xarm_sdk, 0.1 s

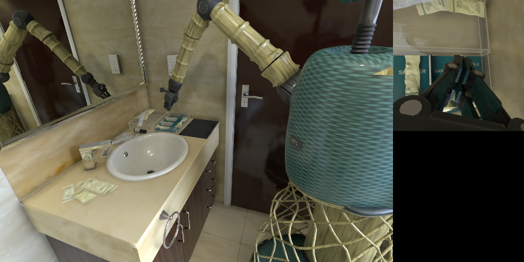R 594 -852 135, 26 -50 -82, -72 -67 18, 2. Base. Camera 633 553 634, -15 -88 -45, -98 19 -4
arm.set_servo_cartesian([594.0, -852.4, 135.3, 167.9, -32.6, -40.4])
arm.set_gripper_position(15)
base.move(0.0, 0.0, 0.0)

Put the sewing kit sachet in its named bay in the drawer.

arm.set_servo_cartesian([571.8, -907.2, 125.9, 167.6, -32.2, -41.2])
arm.set_gripper_position(22)
base.move(-0.1, 0.0, 0.0)
